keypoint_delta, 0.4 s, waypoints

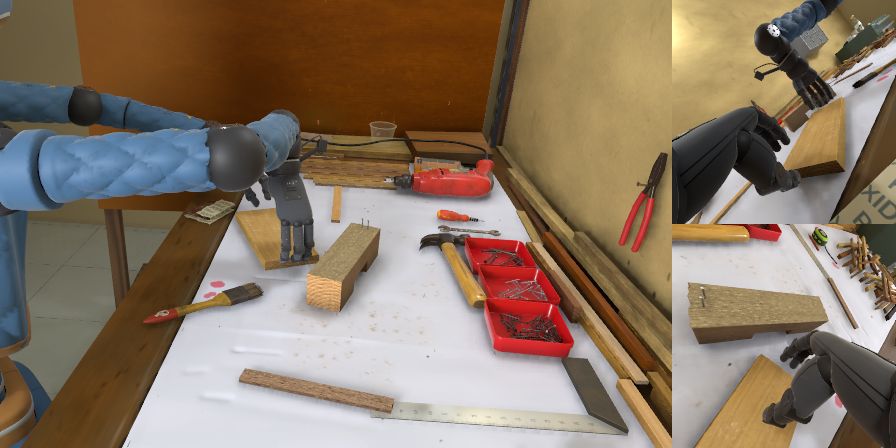R -54 507 1004, -12 96 27, 36 30 -88, 71, tips 17 3 124, 28 91 125, 6 90 124, -17 92 121. L -140 505 1215, 44 82 -37, -63 58 52, 40, tips 17 -19 124, 26 -75 124, 6 -75 124, -15 -76 121. Camera 553, 3 42 91, 100 -6 0

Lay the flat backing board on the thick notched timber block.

R497516508498498504501501496t500500500i500501500m500500500r500500500 L504517491498502502503497497t500500500i500500500m500500500r500500500
